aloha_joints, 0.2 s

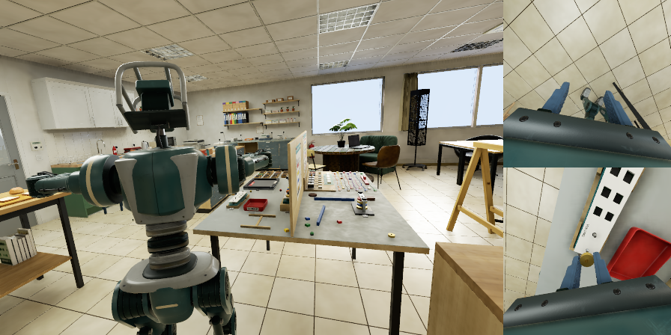R joints 86 34 -91 71 -92 86 -157, 568 -223 92, 0 0 -100, 23 -97 0, 24. L joints 78 70 -81 91 -94 87 -137, 462 423 92, 1 0 -100, 37 -93 0, 64. Torso joints 413. Base. Camera -756 -222 492, 98 -10 -19, -11 -99 -7
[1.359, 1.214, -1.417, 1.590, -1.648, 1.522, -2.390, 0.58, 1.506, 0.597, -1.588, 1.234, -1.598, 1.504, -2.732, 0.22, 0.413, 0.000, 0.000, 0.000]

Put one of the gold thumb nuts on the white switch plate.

[1.360, 1.214, -1.417, 1.590, -1.648, 1.522, -2.389, 0.58, 1.504, 0.597, -1.589, 1.234, -1.600, 1.501, -2.731, 0.00, 0.413, 0.000, 0.000, 0.000]
